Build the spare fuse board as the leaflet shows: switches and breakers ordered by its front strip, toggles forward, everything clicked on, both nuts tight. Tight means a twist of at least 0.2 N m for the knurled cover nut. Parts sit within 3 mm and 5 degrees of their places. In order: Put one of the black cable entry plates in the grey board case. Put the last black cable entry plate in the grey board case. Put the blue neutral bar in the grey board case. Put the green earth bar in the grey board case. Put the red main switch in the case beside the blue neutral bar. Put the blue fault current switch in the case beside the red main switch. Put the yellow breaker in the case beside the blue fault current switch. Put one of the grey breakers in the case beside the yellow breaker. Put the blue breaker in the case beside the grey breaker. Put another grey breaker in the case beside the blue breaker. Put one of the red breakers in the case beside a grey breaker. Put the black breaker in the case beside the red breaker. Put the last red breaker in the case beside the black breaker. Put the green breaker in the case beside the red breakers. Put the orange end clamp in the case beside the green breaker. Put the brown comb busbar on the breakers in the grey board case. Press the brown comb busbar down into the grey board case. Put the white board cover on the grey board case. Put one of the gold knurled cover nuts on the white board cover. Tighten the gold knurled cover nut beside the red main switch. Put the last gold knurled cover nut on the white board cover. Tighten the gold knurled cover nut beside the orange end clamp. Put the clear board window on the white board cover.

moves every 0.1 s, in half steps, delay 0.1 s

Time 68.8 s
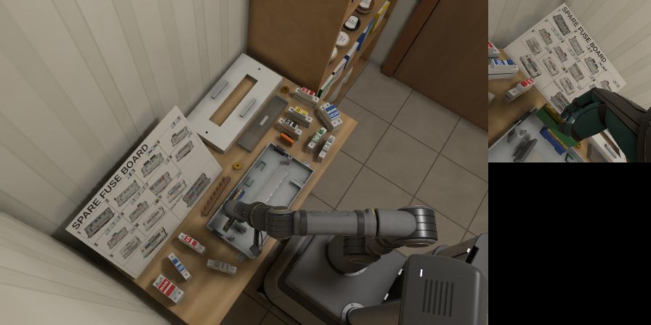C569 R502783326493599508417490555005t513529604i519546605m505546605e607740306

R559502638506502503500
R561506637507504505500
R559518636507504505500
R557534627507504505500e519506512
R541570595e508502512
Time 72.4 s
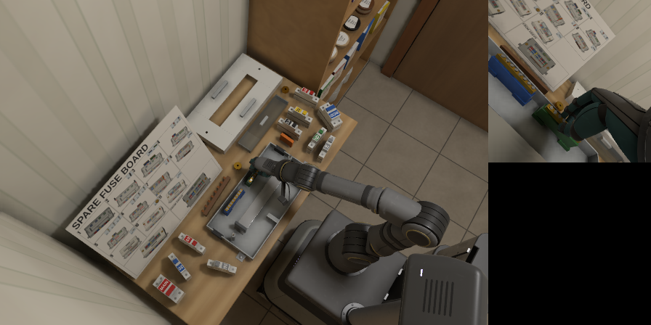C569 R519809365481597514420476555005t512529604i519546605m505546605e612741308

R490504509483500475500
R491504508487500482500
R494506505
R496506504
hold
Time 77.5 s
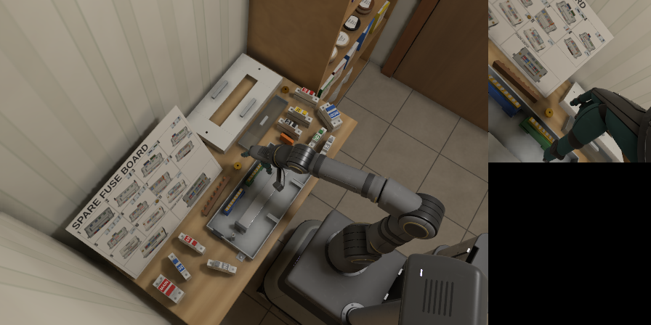C569 R517795366494600505418492557059t513491603i514587605m505538565e610741312

hold
R481500477499500499500t500510501i500495501
R464500449497500500500t500515501i500489501e489496500
R441500418494500500500t500508501i500486501e479494498
R429500399t500506500i500493500
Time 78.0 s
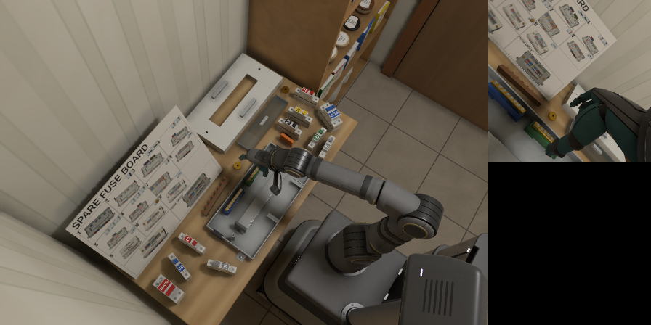C569 R513795360494600504418493557044t513501604i513579605m505537563e609740312

R423500389493500501500
R421500385493500501500t500509500i500495501m500500499
R419500382493500501500t500502500i500498500
R419500382493500501500t500506500i500493500
R419502382491500502500t500498500i500501500
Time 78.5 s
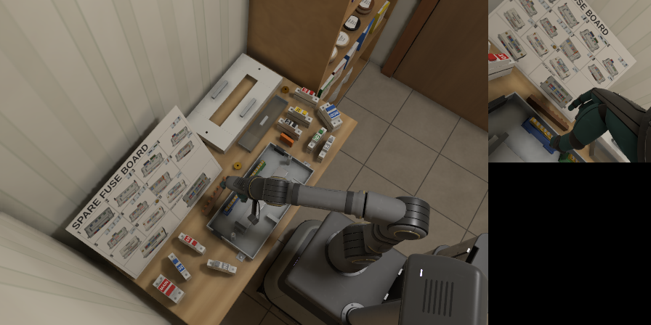C569 R497794338494600500418495557036t513506604i513573605m505537562e599739310

R419502382
R419502382491500502500m500500501
R419500382
R419500382491500502500
R419500382
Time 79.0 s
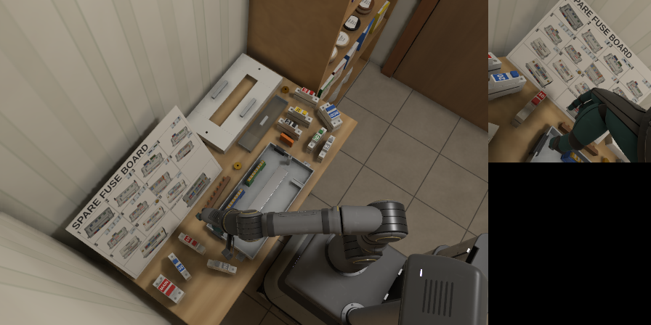C569 R483795317493600496418497558038t513505604i513574606m505537563e588738309

R419500382491500502500
R420500383491500502500
R419500385
R421500385493500504500
R424500391494500503500
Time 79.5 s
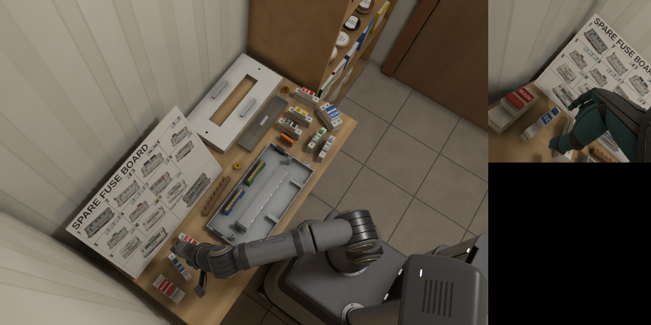C569 R466795293493599491419499558038t513504604i513574606m505537563e571742304

R433500401494500503500
R453500431
hold
hold
hold
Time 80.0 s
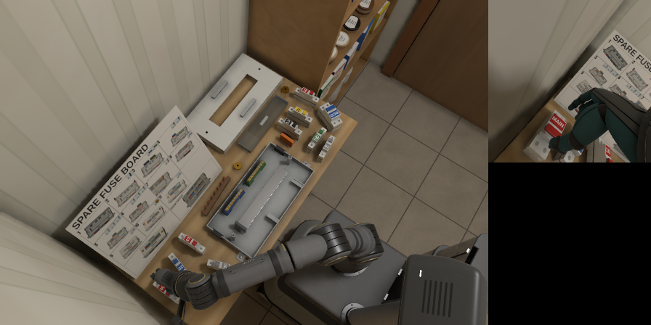C569 R456795278492599488419500558038t513504604i513574606m505537563e557750298

hold
hold
R500522503499500501500
R500544503497502503500
R500560503
R500558503
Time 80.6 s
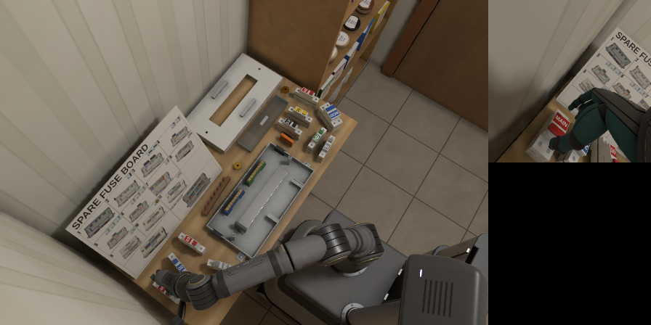C569 R456799277491599487419500559038t513504604i513574606m505537563e557750298

R500542503
hold
hold
hold
hold
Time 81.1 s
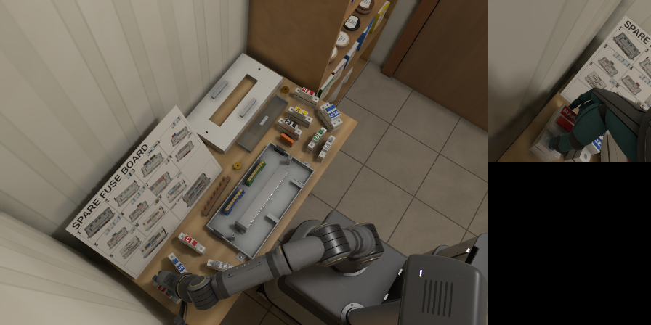C569 R456805278490599487419500559038t513504604i513574606m505537563e556750297

Rt500503500i500498500
Rt500505500i500496500
Rt500505500
Rt500504500i500496500
Rt500504500i500496500
Rt500504500i500496500
Rt500504500i500496500
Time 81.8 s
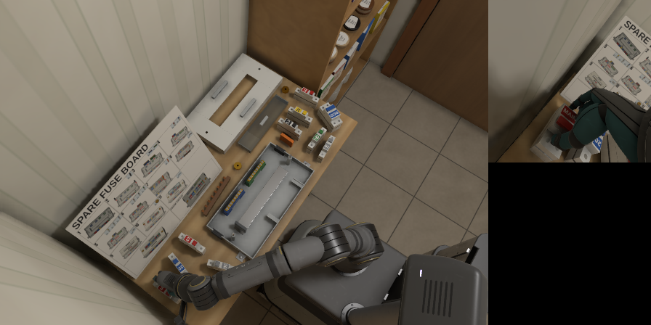C569 R456805278490599487419500559030t513510604i513569606m505537563e556750297

Rt500499500i500495500
Rt500499500i500499500
Rt500506499i500494499m500500499
Rt501514498i501489498m500500497
Rt501518498i502484497
R501492501t501516498m500500497
R500464503t501517497i502483496m500500497
R500430503
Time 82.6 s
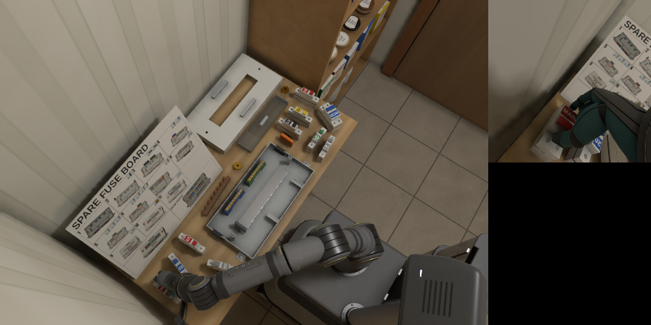C569 R456805278490599487419500559026t513513605i513565605m505537560e556750297

R500392503m500500497
R505370506i501483497
R526372525
R553390549m500500498
R579422574
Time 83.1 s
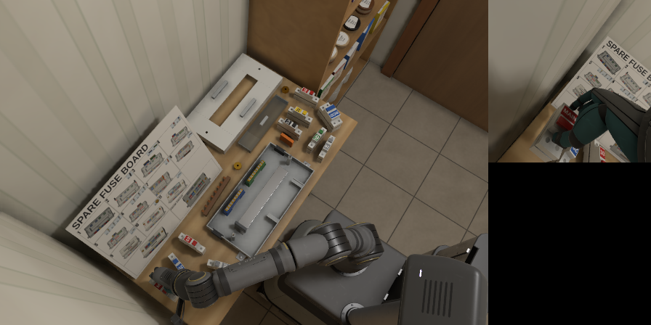C569 R456787278490599487419500559026t513513604i513565605m505537556e557750298

R597452591
R606476601m500500498
R612488604
R613496605
R613498605500500497500
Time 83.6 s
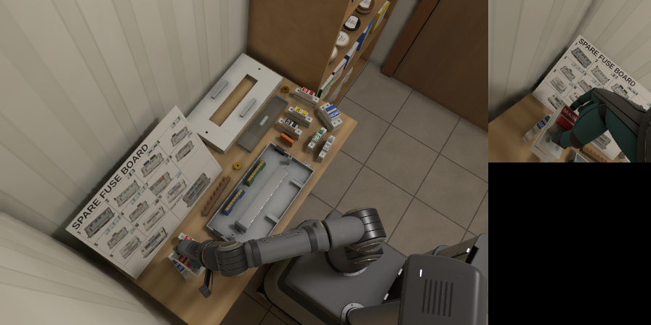C569 R476777297490599487419499559026t513513604i513565605m505537553e583739307

R611500607
R611500607e615504522
R610506605
R609516601
R595544589
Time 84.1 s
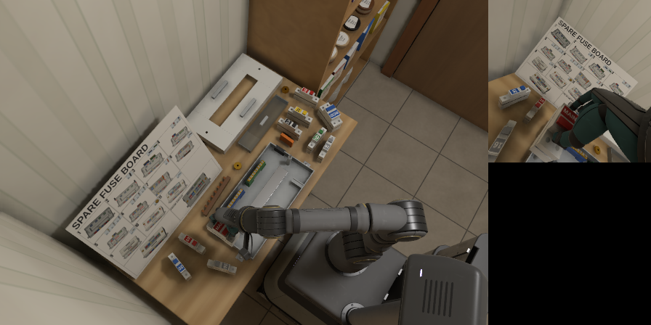C569 R496777315490599487419499559026t513513604i513565605m505537553e602739310

R576570571
R548588546
R526588525
R509564510
R503536506500500500500
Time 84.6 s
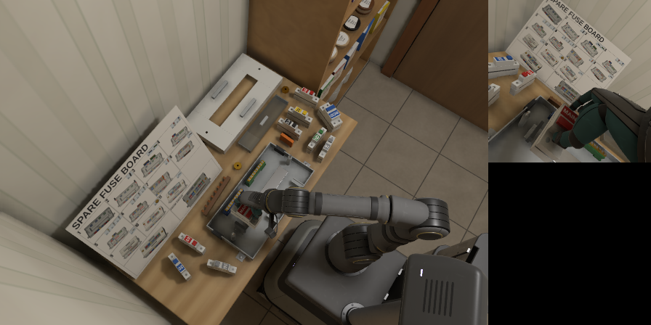C569 R510790328490599487419500559026t513513604i513565605m505537553e615742311

hold
hold
hold
hold
R496510496501500499500
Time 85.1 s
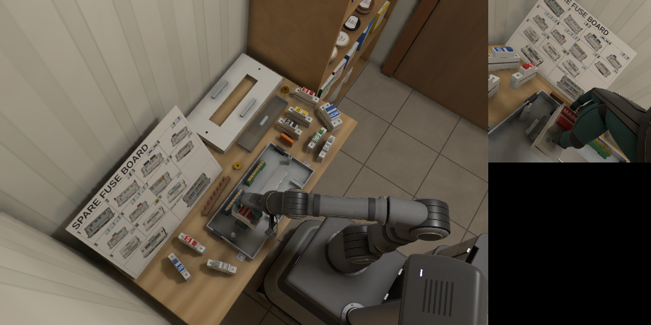C569 R510794328490599487419500559026t513513604i513565605m505537553e615742311

R493520493503500497500
R493530493
R495532494
R497530497
R499526499
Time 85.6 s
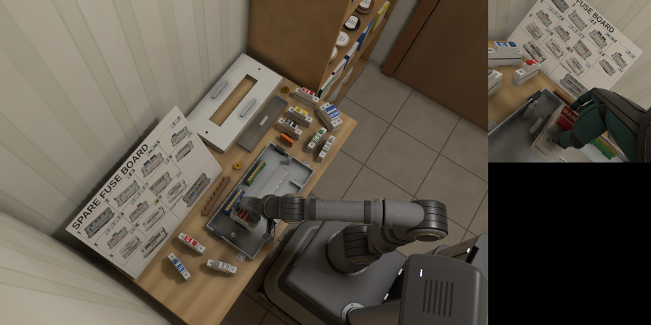C569 R509799327492599488419500559026t513513604i513565605m505537553e613742310

R499522501
R499520501
R499522501
R500524500
R500522500
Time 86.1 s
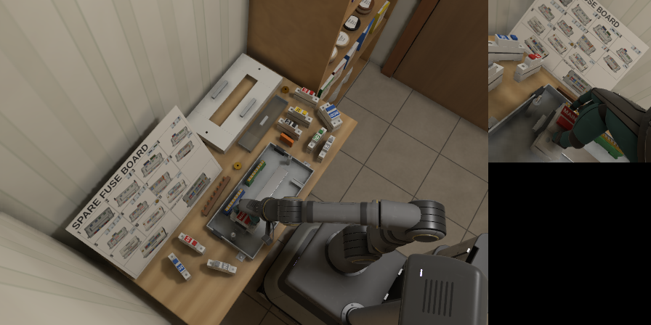C569 R509804327492599488419500559026t513513604i513565605m505537553e612741310

R501522501
hold
R500518503
R500504500
R500492500
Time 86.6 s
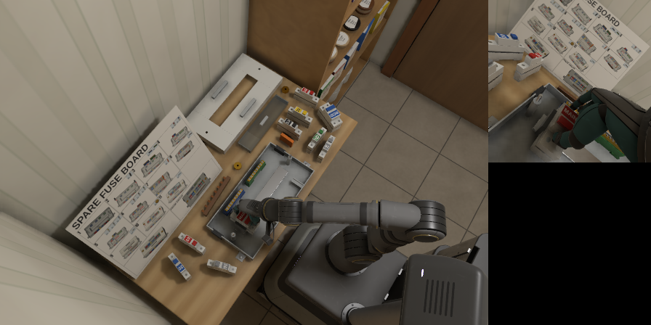C569 R509804327491599488419500559026t513513604i513565605m505537553e612741310

R500488500
hold
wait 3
R500494500t501509499i501491499
Rt501500500i501500500
Rt500499500i500501500
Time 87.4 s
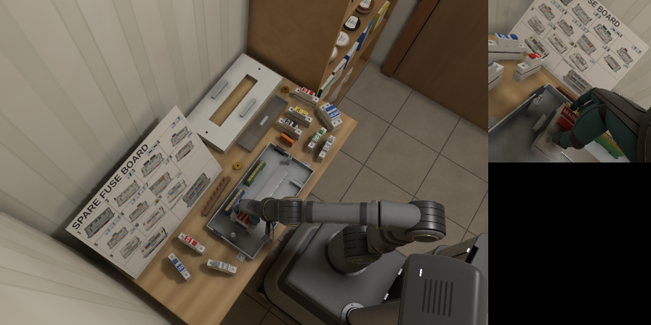C569 R509804327492599488419500559026t512513604i513565606m505537553e612741309

Rt500498500i500501500
Rt500498500i500502500
Rt500497500i500502500
Rt500493500i500508500m500499503
Ri500506500m500500505
Rt501496500m500500505
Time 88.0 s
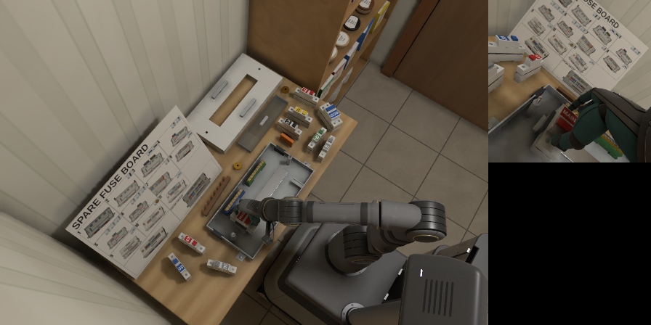C569 R509803326491599488419500559032t512508604i513570606m505537554e612741309

Rm500500505
R500492503m500500505
R500478503
R500460503
R499446501
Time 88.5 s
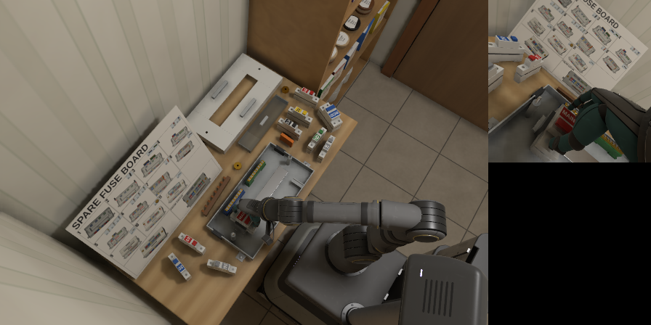C569 R509801327492599488419500559039t513504604i513574606m505536562e613741310

R499448501
R500464500
hold
hold
R500498503
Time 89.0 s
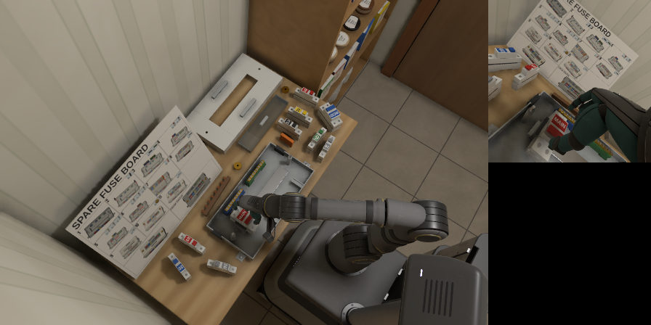C569 R509794327492599488419500559039t513504604i513574606m505537562e614742310

hold
hold
R499496501
R499488501e501488507
R499474501e501474507
R500460503e501458504
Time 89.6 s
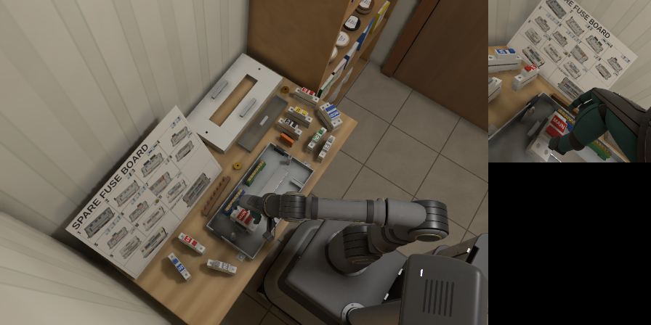C569 R509793327492599488419500559039t513504604i513574606m505537562e614742310

R500444503e501450501
R501434501e503446500
R501434501e503444500
R499436501e500442500
R499440501e500442500
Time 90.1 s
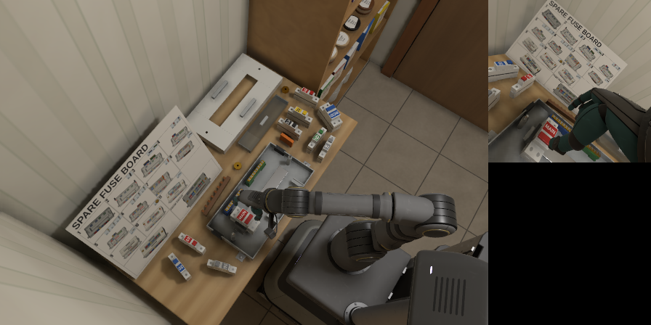C569 R509782327492599488419500559039t513504604i513574606m505537562e614732311

R499444501e500442500
R500444503e500442500
R500444503e500442500
R500440503e500442500
R499442501e500442500
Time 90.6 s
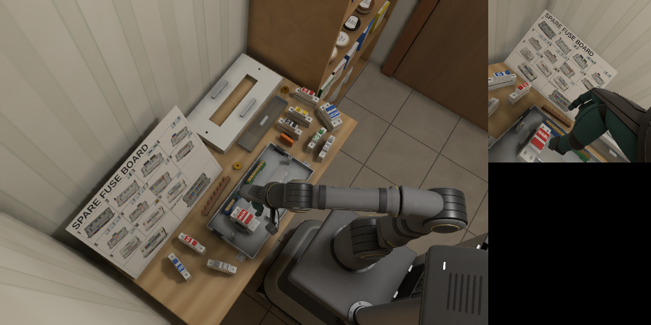C569 R509770327492599488419500559039t513504604i513574606m505537562e614721311

R499442501e500442500
R499442501e500442500
R499442501e500442500
R500446503e500442500
R500454503e500442500
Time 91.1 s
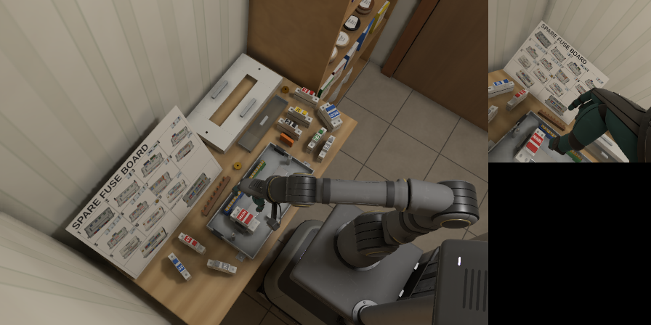C569 R509759327492599488419500559039t513504604i513574606m505537562e614710311

R500468503e500454500
hold
hold
hold
hold
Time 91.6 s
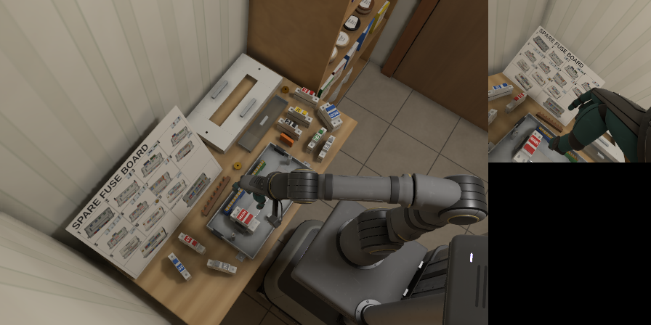C569 R509754327492599488419500559039t513504604i513574606m505537562e614702311

R517506525500504500500
R539516551501506499500
R562528579503510497500
R577536595503512497500
R583540605504514496500
R587542610504516496500
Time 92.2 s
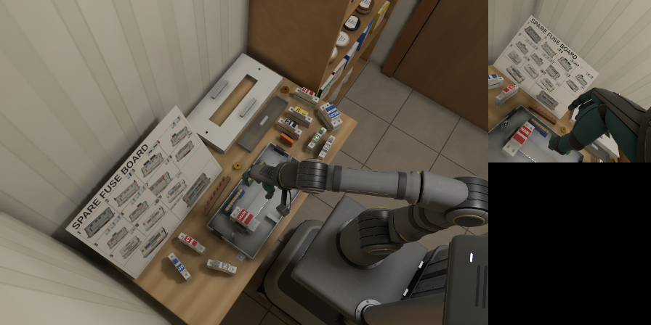C569 R517757336492599490422500562039t513504604i513574606m505537562e619704310

R587542610504516496500e539520492
R587542610504516496500
R587542610504514496500
R589542611504514496500
R589542611504514496500
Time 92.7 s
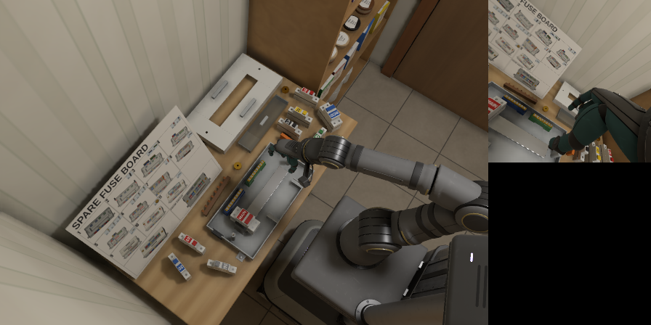C569 R534766358493599493428500570039t513504604i513574606m505537562e627708308

R589542611504516496500
R587542613504516496500e494498514
R587542613505516493500e491496522
R587542613505516493500e489494532
R587542613505516493500
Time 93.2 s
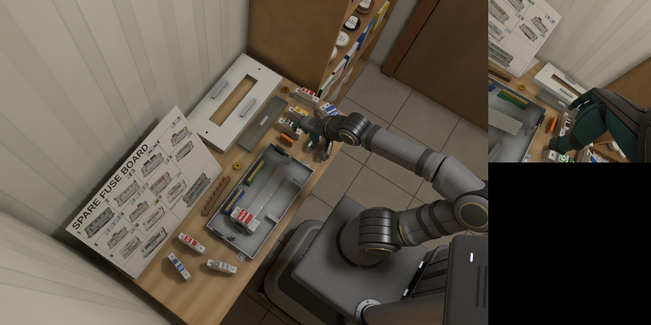C569 R552774379494600495435500576039t513504604i513574606m505537562e627708310

R587542613506516495500
R587544613506516495500
R587548613506516495500
R583554608505514493500
R572564594503514494500
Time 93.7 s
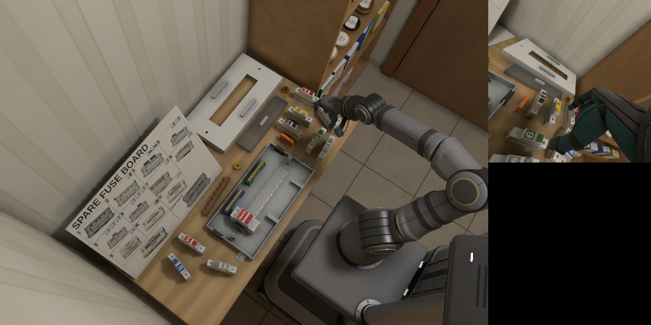C569 R569783401497600498444500583039t513504604i513574606m505537562e625708319

R558570575503512494500
R536556548
R519532526503506497500
hold
hold
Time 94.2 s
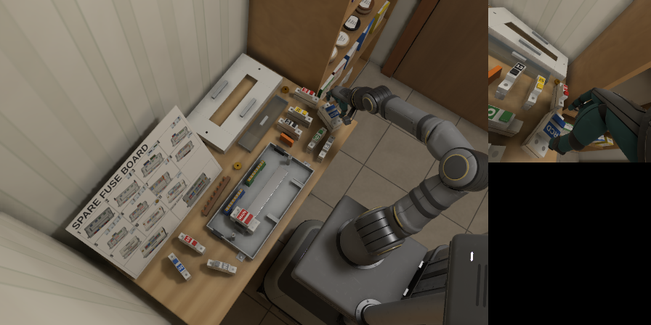C569 R580794414499600499450500586039t513504604i513574606m505537562e625711330

R500500503
hold
R499504501
R497522503
R497546503501500499500
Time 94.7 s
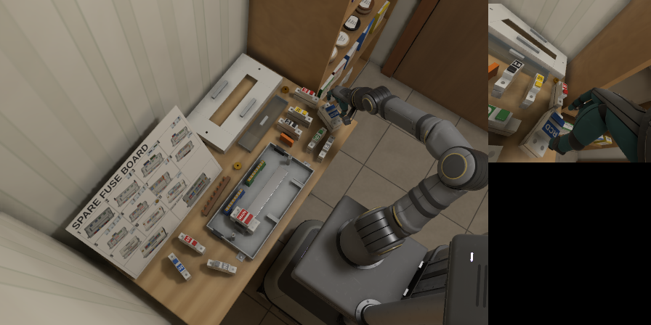C569 R580795415500600500450500587039t513504604i513574606m505537562e625711331

R496558504
R497560503
R499542501
hold
hold
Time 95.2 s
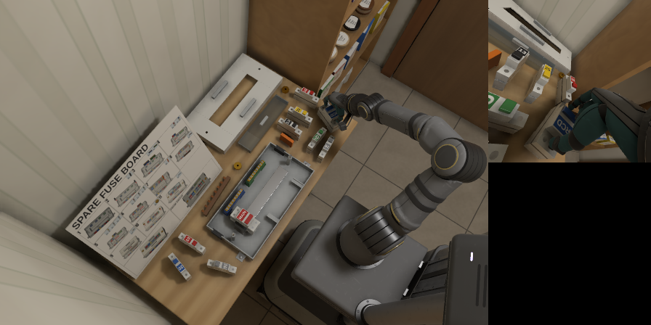C569 R580805415500600501450500587039t513504604i513574606m505537562e622712336

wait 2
Rt500503500i500499500
Rt500505500i500497500
Rt500505500
Rt500505500i500497500
Rt500504500i500496500
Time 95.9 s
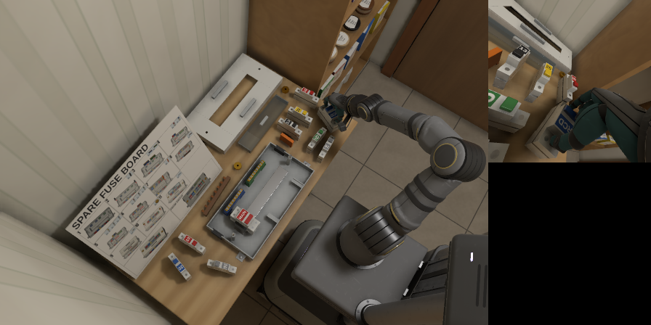C569 R580805415500600501450500587034t513508604i513572606m505537562e622712336

Rt500504500
Rt500504500i500496500
Rt500499500i500496500
Ri500495500
Rt500502500i500498500
Rt500510499i500492499m500500499
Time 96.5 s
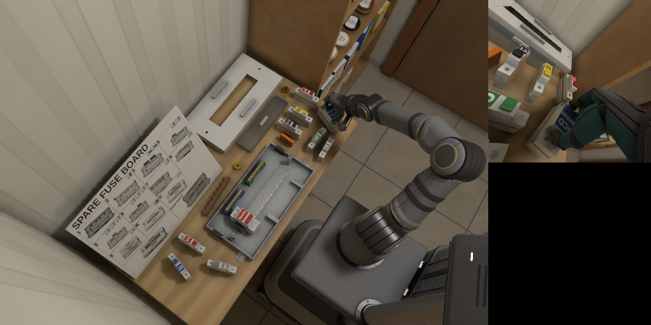C569 R580805415500600501450500587029t513510604i513566606m505537562e622712336

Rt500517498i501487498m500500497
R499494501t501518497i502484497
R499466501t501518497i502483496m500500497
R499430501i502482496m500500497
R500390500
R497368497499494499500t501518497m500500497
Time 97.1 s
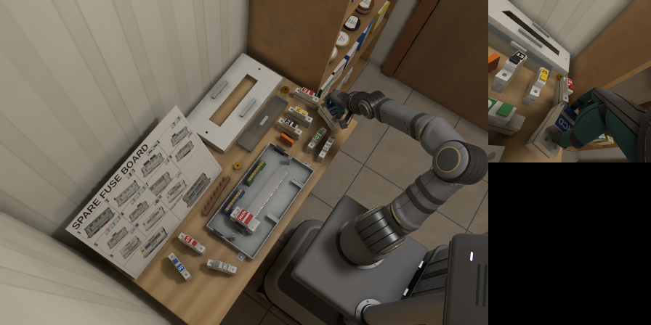C569 R580799415500600501450499587025t513513604i513565605m505537558e623711334

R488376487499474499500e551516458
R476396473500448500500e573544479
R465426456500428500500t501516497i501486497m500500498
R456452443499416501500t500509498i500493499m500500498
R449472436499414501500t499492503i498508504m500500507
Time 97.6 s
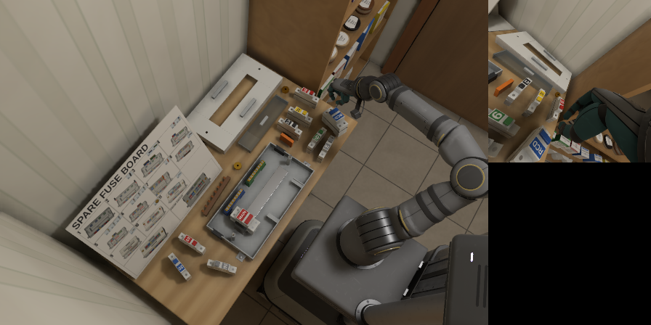C569 R576779411501600501430500571000t514531602i515547602m505537555e632715327

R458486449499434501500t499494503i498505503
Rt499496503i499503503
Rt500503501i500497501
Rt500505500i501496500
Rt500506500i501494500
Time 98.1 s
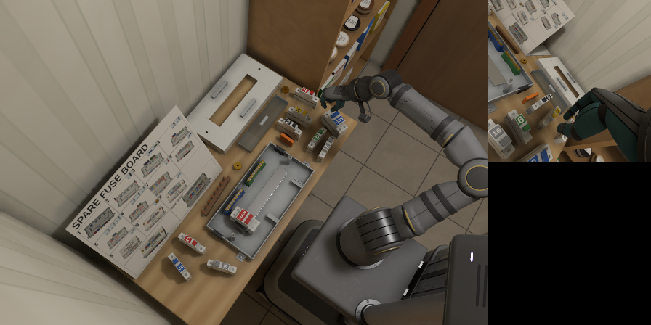C569 R571776403500600501410500544003t513528605i513550606m505537562e640723330

Rt500505500i501494500
R503504503500504500500t500496500i499504500
R512520508500516500500t500488500i499512499
R525538512500530500500t500483500i499518499
R535550517500540500500t500481500i500520500
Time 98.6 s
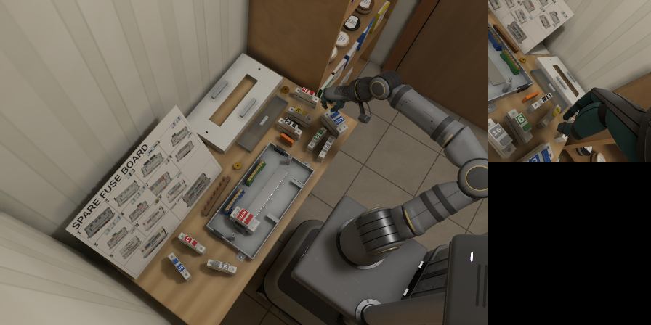C569 R571778404500600500412500547006t513526605i513552605m505537562e640723330

R539558519500544500500t500481500i500519500
R540560520500546500500
R540560520500548500500
R542560519500548500500
R537554517500544500500
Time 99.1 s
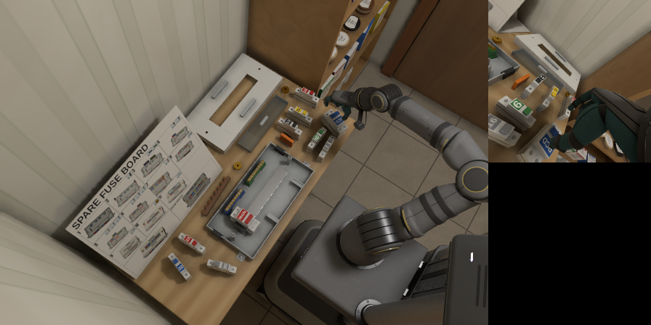C569 R579789407500600500430500571038t513505605i513574605m505537562e637718326

R528536513500530500500
hold
hold
hold
hold
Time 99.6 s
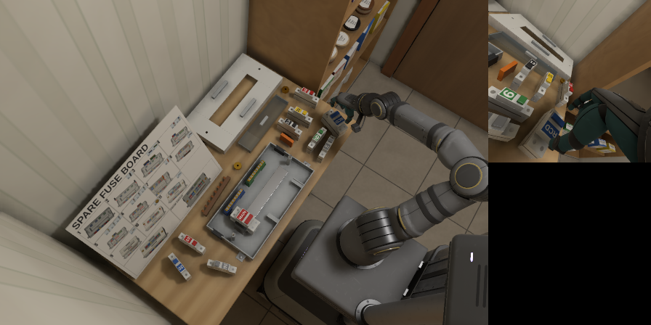C569 R584795409499600500442500582039t513504605i513574605m505537562e632714326

R497524500
R497546500500500497500
R497562500
R497560500
R497542500
hold
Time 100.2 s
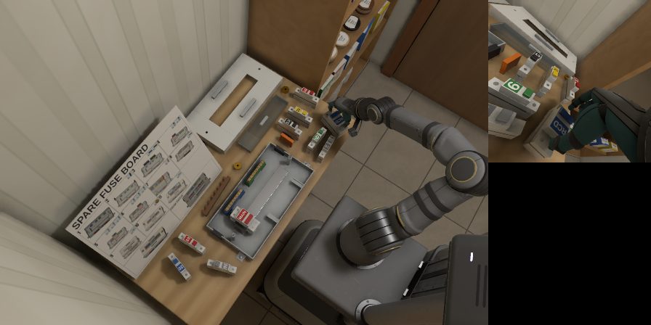C569 R583803409500600500442500582039t513504605i513574605m505537562e630714330

hold
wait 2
R499500501t500502500i500497500
Rt500504500i500495500
Ri500495500
Rt500503500i500495500
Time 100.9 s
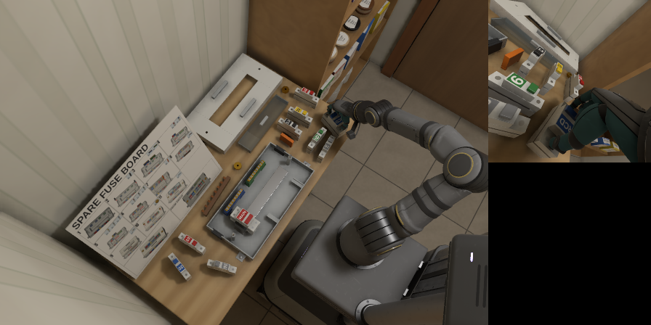C569 R583805409501600500442500582036t513505605i513572605m505537562e629714331

Rt500503500i500495500
Rt500503500i500495500
Rt500503500i500495500
Rt500504500i500501500
Rt500504500
Rt500507499i500492499m500500499
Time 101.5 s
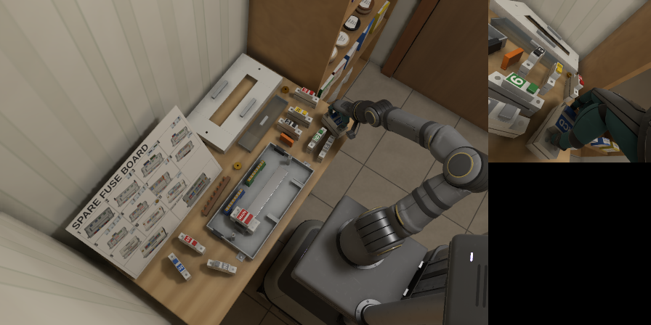C569 R583805409501600500442500582029t513510605i513566605m505537562e629714331

Rt501515498i502482497m500500497
Rt501522495i502475494
R499496501m500500497
R500478500t502524494i503476493m500500497
R499454501
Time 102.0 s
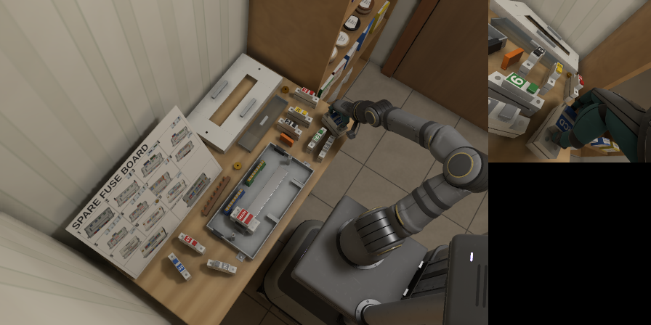C569 R583805409501600500442500582025t513512604i512564605m505537559e629714331

R500426500m500500497
R499406501
R500396500
R500400500m500500498
R500428500
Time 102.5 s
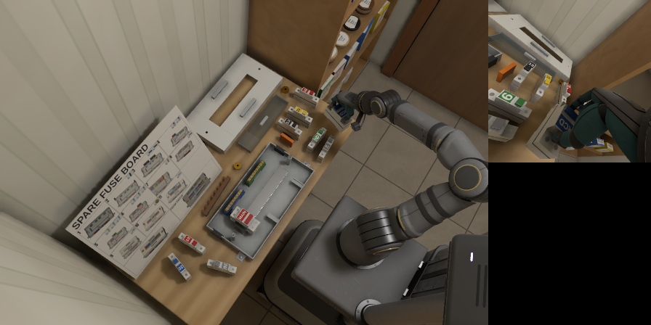C569 R583790409501600500442500582025t513513604i514564605m505537556e630713325

hold
Rm500501498
R499494501
hold
hold
